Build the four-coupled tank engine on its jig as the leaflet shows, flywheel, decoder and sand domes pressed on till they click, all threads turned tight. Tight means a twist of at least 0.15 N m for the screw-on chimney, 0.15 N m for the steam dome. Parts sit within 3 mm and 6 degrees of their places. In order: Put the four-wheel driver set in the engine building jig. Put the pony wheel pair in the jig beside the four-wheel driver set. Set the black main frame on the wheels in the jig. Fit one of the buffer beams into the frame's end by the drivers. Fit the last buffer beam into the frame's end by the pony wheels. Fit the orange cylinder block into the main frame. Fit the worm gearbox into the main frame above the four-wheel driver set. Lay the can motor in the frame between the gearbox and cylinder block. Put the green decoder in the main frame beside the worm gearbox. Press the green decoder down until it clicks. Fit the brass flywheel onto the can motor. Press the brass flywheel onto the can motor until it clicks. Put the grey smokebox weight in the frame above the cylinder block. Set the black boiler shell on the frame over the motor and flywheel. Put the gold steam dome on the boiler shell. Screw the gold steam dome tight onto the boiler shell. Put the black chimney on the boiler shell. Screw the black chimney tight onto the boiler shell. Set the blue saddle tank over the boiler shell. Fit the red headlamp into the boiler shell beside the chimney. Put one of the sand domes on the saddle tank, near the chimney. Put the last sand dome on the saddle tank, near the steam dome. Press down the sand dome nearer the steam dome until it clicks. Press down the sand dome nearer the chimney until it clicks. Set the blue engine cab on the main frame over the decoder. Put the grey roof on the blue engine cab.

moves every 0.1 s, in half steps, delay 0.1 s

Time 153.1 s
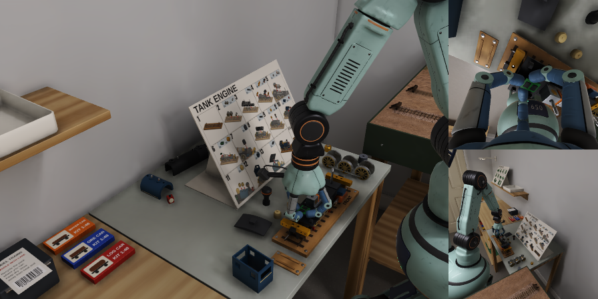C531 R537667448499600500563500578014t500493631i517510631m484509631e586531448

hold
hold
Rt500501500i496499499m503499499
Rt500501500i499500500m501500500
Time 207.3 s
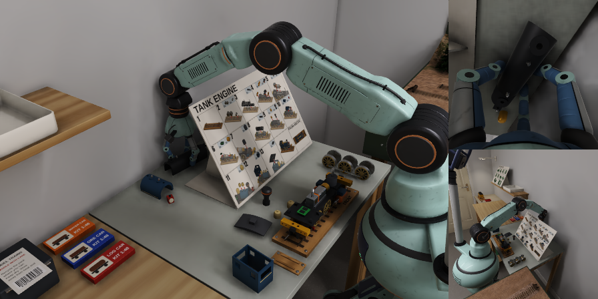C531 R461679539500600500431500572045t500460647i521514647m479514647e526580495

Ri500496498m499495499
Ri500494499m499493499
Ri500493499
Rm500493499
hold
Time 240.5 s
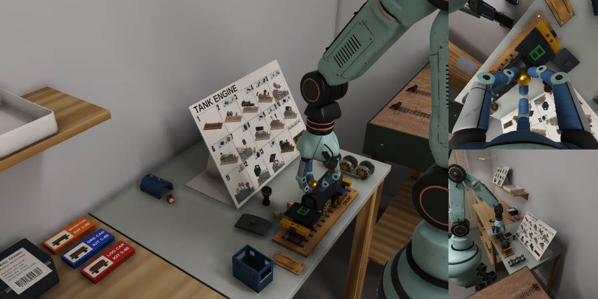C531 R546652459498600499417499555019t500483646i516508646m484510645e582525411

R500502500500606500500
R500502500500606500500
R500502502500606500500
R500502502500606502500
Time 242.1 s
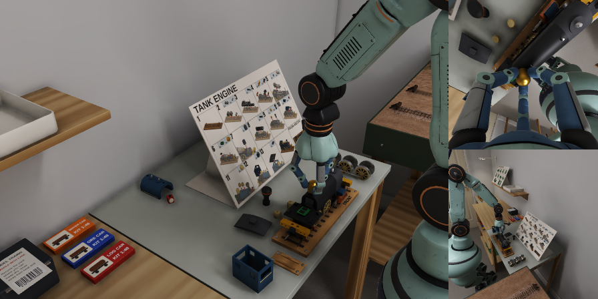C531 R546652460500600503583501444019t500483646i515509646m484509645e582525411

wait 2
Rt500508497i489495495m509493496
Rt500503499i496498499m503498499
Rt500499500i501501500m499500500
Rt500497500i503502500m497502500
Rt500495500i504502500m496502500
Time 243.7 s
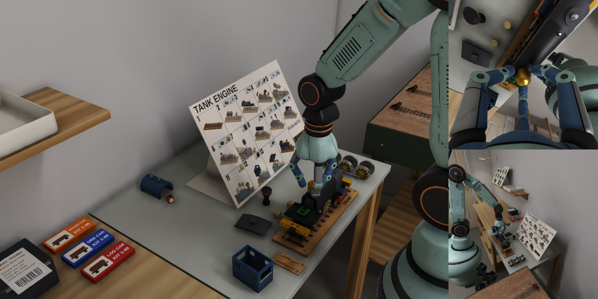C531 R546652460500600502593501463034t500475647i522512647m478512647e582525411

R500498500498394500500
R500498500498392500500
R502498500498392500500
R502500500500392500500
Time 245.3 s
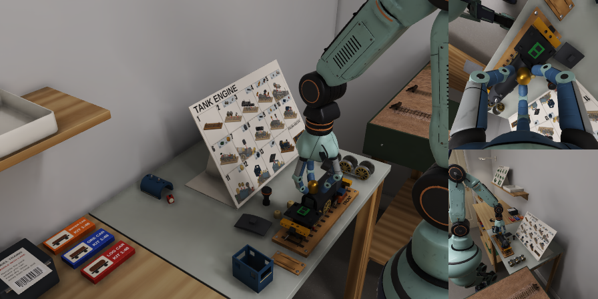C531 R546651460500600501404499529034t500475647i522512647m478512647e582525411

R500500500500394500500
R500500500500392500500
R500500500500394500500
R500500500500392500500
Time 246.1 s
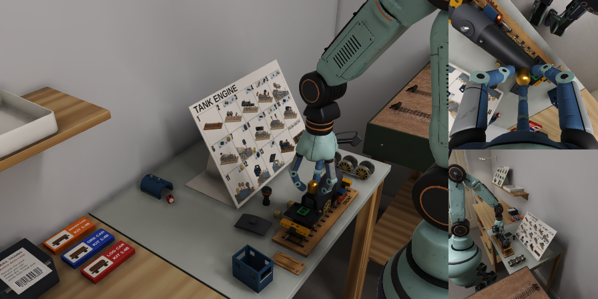C531 R546651460499600501476500403034t500475647i522512647m478512647e583525411

R500500500500400500500
R500500500500438500500
hold
hold
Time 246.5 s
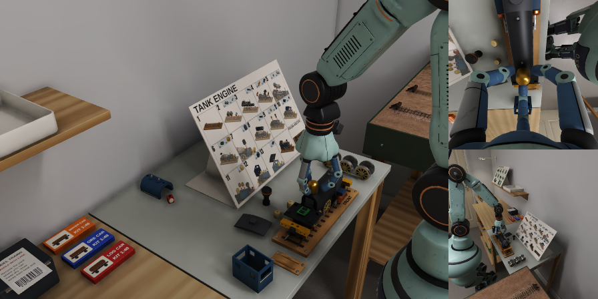C531 R546651460499600501533501406034t500475647i522512647m478512647e583525411

hold
Rt500506500i495497500m505497500
hold
Rt500506500m505497500
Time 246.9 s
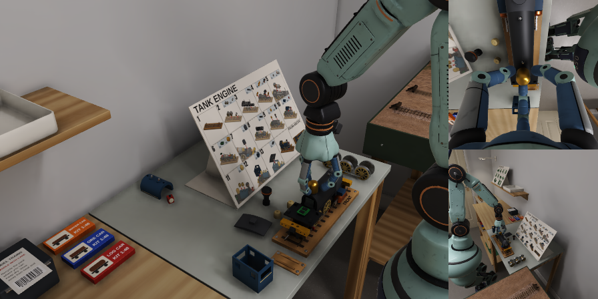C531 R546651460499600501533501406026t500480647i519511647m481510647e583525411

Rt500506500i495497500m506497500
Rt500501500i495497500m502500500
Rt500502499i499500500m503499499
Rt500509496i491495495m511493494
Rt500516493i484491490m519489489
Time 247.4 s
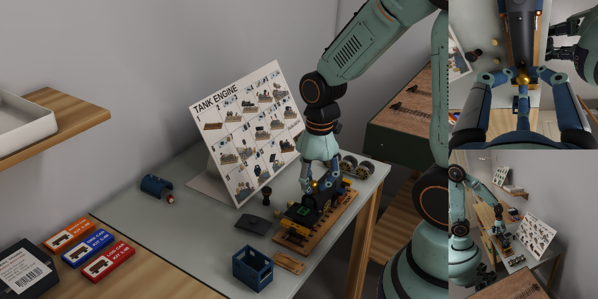C531 R546651460499600501533501406021t500482647i516509647m484509647e583525411

R500502500500524500500t500516493i483490490m519489489
R500500500500566500500
R500500498500596500500m518488489
R500500500500606500500t500515492i482491489m519487488
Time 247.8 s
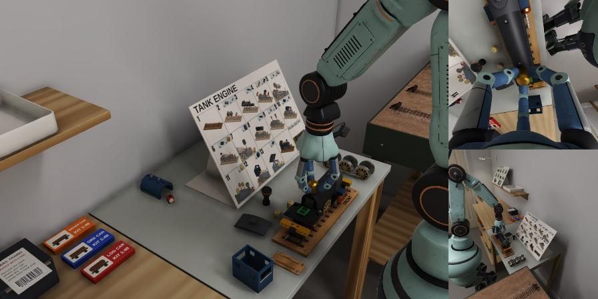C531 R546652460499600501481501402019t500483647i516508646m485509647e583525411

R500500500498608500500t500517491i480490488m521486487
R500500500498608500500t500519490i477488486m523485485
R500500500500608500500t500520489i477488485m524484483
R500500500500608500500
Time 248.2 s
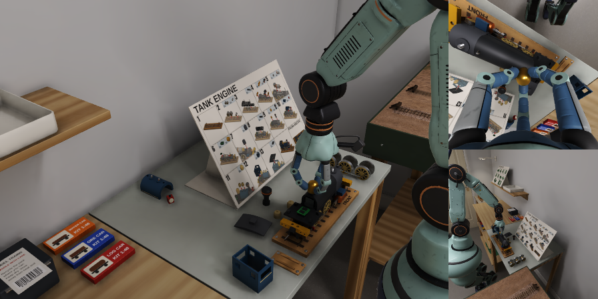C531 R546652460500600501421500439018t500483647i515508646m485509647e582526411

R500500500500606500500
R500500500500608500500
R500500500500608500500
R500500500500608500500
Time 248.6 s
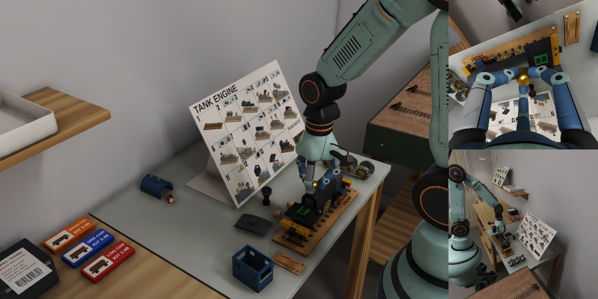C531 R546652459500600501401499516018t500483646i515508646m485509647e582526412

R500500500500606500500
R500500500500608500500
R500500502500608500500
R500500502500610500500
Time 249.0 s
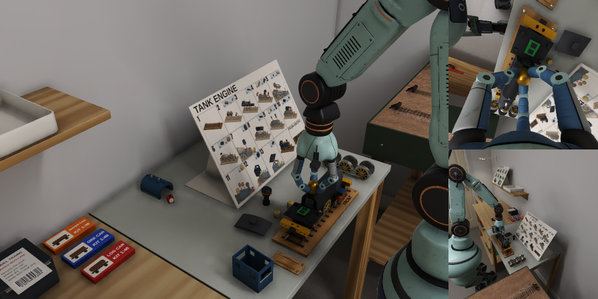C531 R546652459500600501443499582018t500483646i515508646m485509647e582526412

R500500500500608500500
R500500500502608500500i476489485m523483484
R500500502502608500500
R502500500500608502500
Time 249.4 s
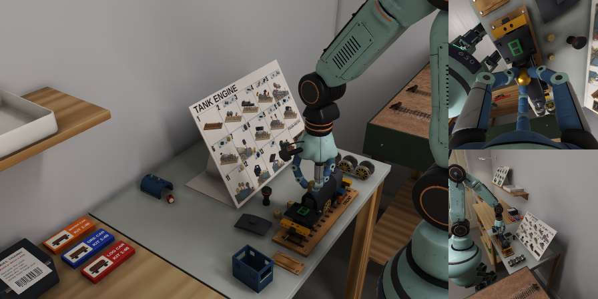C531 R546652459500600501521499598018t500483647i515508646m485509647e582526412

R502500500500608502500
R502500500500608500500
R502500500500608500500
R502500500500608500500
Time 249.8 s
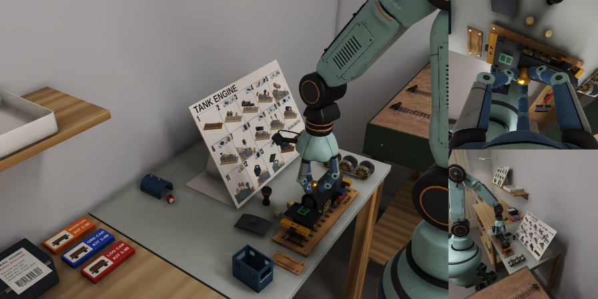C531 R546652460499600501585500552018t500483647i515508646m485509647e582525411

R502500500500608500500
R500500500500608500500
R500500500500608500500
R502500500500608500500
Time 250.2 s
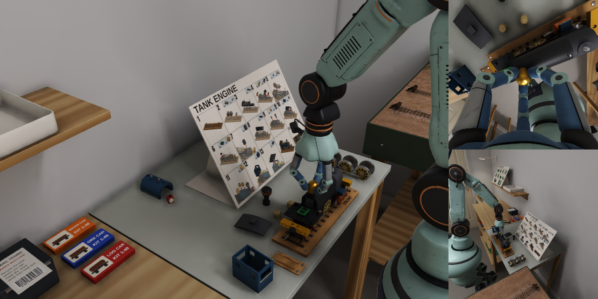C531 R546652460499600501596501473018t500483646i515508646m485509647e582526412

R502500500500584500500
R500500498500542500500
Rt500517492i479490488m520485487
Rt500514494i483492491m516487490
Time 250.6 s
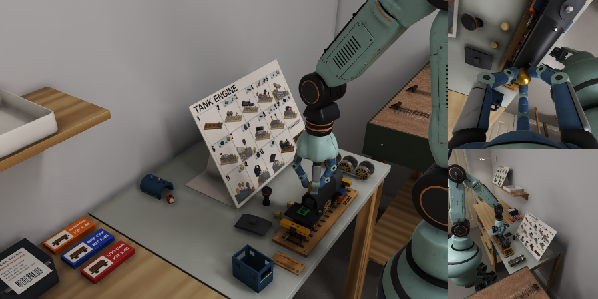C531 R546652460499600501579501439018t500483647i515508646m485509647e582526412

Rt500514493
Rt500507497i491496496m509493496
Rt500501500i499500500m501500500
Rt500498500i502501500m498501500
Rt500497499i503502499m497502499
Rt500494499i505504499m495503499
Rt500494499i505504500
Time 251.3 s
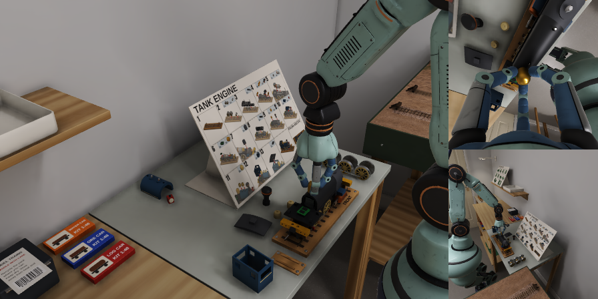C531 R546652459499600501579501439025t500479647i518510646m482510647e582525411

Rt500496500i503502501
Rt500499500
hold
hold
R500500500500476500500
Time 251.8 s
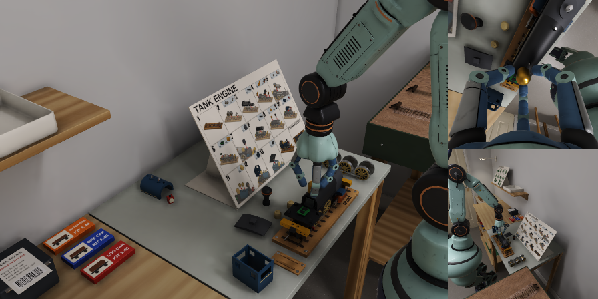C531 R546652459499600501579501439034t500475646i522513647m478512646e582525411

R500500500500432500500
R500500500500402500500
R500500502500392500500
R500500500500392500500
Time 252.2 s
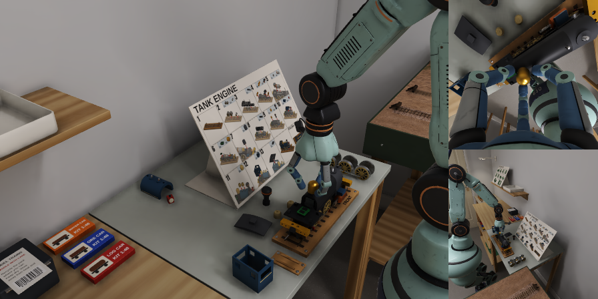C531 R546652460499600501600501499034t500475646i522513647m478512646e582526412

R500500500500394500500
R500500500500394500500
R500500500500392500500
R500500500500392500500
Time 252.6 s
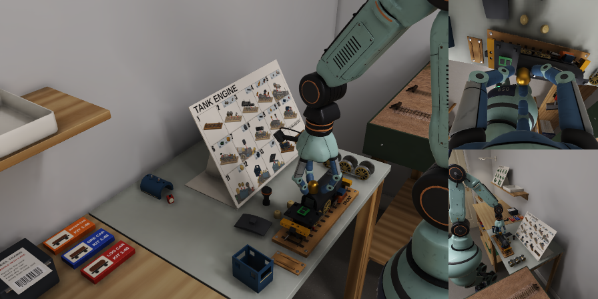C531 R546652459499600501570500571034t500475646i522513647m478512646e582526412

R500500500500392500500
R500500500500392500500
R500500500500392500500
R500500500500392498500
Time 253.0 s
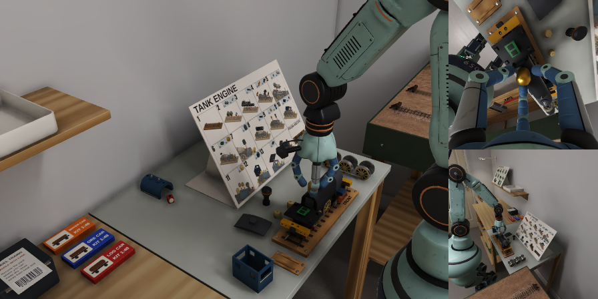C531 R546652459499600501495499600034t500475646i522513647m478512646e582526412

R500500500500392498500
R500500500500392500500
R500500500500392500500
R500500500500394500500
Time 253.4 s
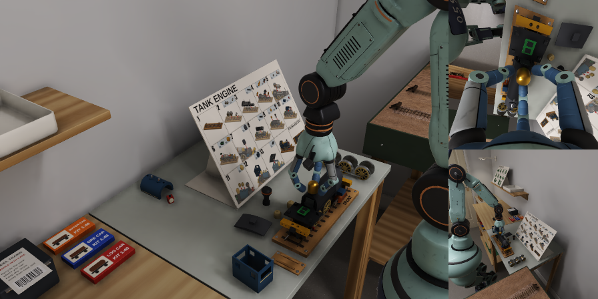C531 R546652459499600501424499565034t500475646i522513647m478512646e582526412

R500500500500392500500
R500500502500392500500
R500500500500392500500
R500500500500394500500
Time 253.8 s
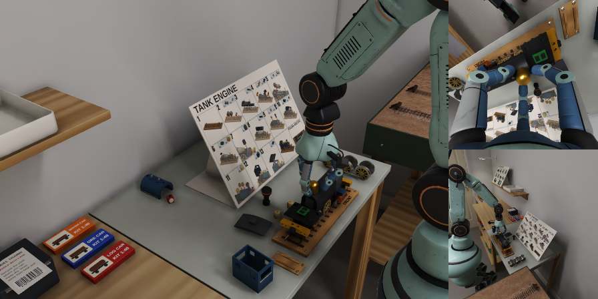C531 R546652460499600501401499489034t500475646i522512647m478512646e582526412

R500500500500394500500
R500500500500392500500
R500500500500390500500
R500500500502392500500
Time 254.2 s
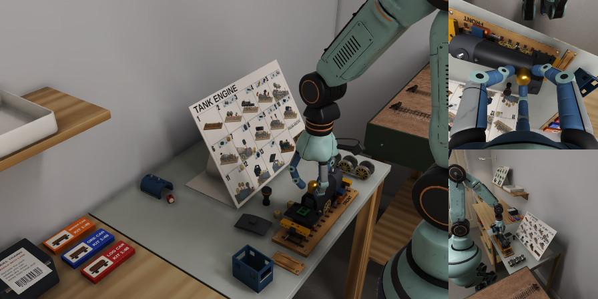C531 R546652460499600500439500420034t500475646i522512647m478512646e582526412

R500500500502394500500
R500500500500394498500
R500500500500392498500
R500500500500416500500
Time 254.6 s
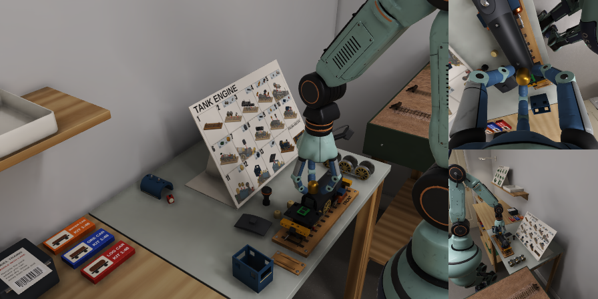C531 R546652460500600501516501401034t500475646i522512647m478512646e582526412

R500500500500460500500
hold
hold
Rt500504500i495497500m504498500
hold
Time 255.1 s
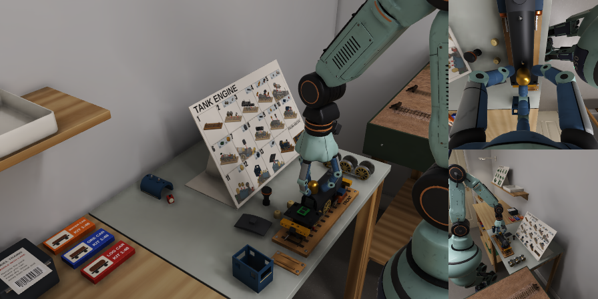C531 R546652460500600501533501406034t500475646i522512647m478512646e582526412

Rt500504500i495497500m504498500
Rt500504500i495497499m504498500
Rt500504500i495497499m504498500
Rt500504500i499500499m504498500
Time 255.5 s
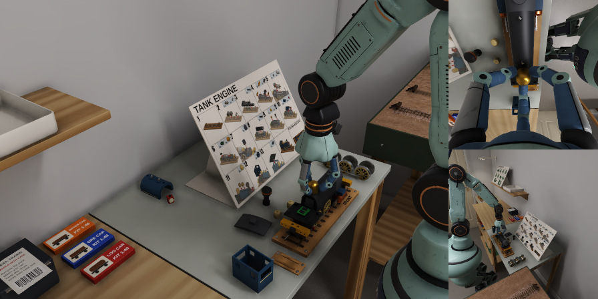C531 R546652460500600501533501406023t500480646i517509647m483510647e582526412

Rt500503498i494497497m505497497
Rt500510495i485491492m514492492
Rt500513493i481489489m517490489
Ri482490490m516491491
R500498500500506500500
R500498500500544502500
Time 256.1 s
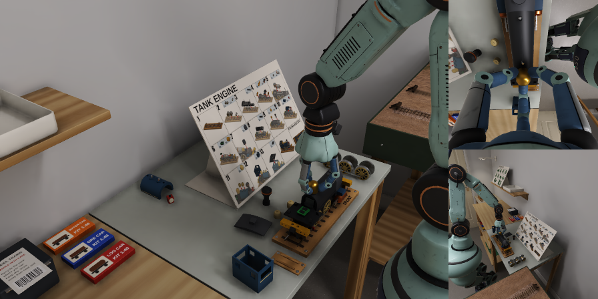C531 R546652460500600501531501405019t500482646i515509646m485509646e582526412

R500500500500586502500
R500500500500604500500
R500498500500608500500t500514493i480489488m518490489
R500498500500608500500t500515492i478488486m520488487
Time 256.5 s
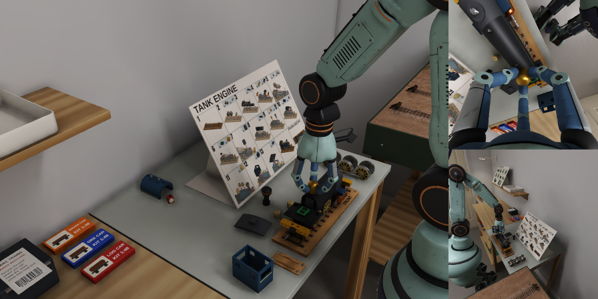C531 R546652460499600501461501408019t500482646i515508646m485509646e582526412

R500500500500608500500t500517491i476487485m522487486
R500500500500606500500
R500498500500606500500
R500498500500608500500
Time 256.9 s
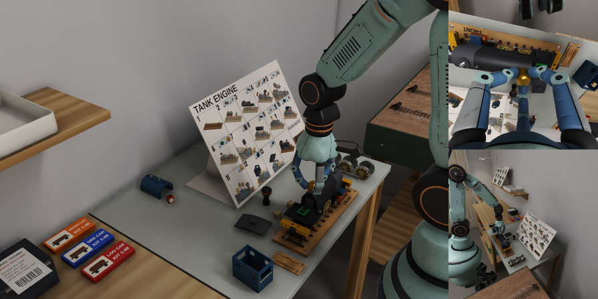C531 R546652460500600501406500465019t500482646i515508646m485509646e582526412

R500500500500610500500
R500498500500608500500
R500498500500608502500
R500500500500608502500
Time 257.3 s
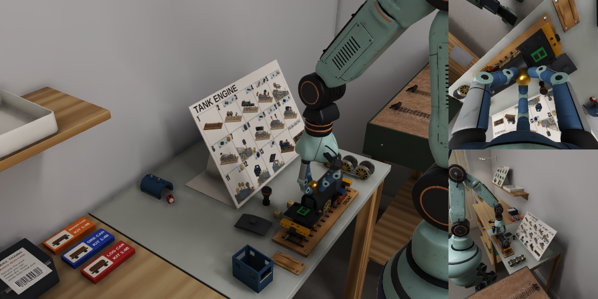C531 R546652460499600501410499544019t500482646i515508646m485509646e582526412

R502498500500608500500
R500498500500606500500
R500500500500608500500
R500500500500610500500
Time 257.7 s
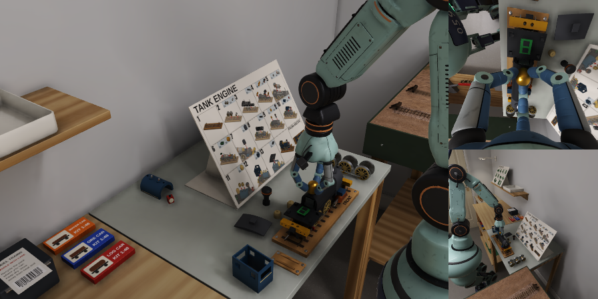C531 R546652460499600501470499595019t500482645i515508646m485509646e582526412

R500498500500608500500
R500498500500608500500
R500500500500608500500
R500500500500608500500
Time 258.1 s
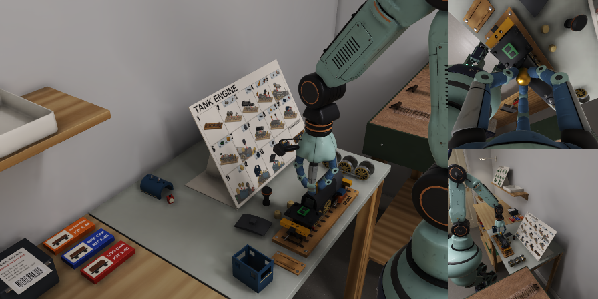C531 R546652460500600501549500587019t500482645i515508646m485509646e582526412

R500498500500608500500
R500500500500608500500
R500500500500608500500
R500498500500608500500
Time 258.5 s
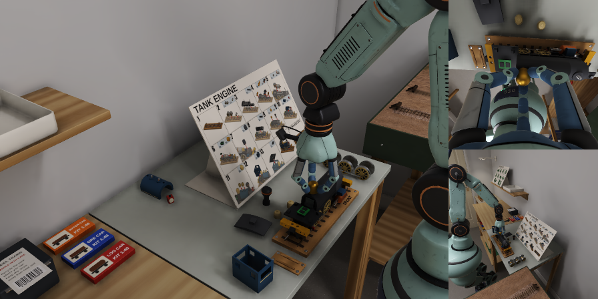C531 R546652460500600501597500523019t500482645i515508646m485509646e582526412

R500500500500608500500
R500500500502608500500
R500500500500600500500
R500500500500564500500
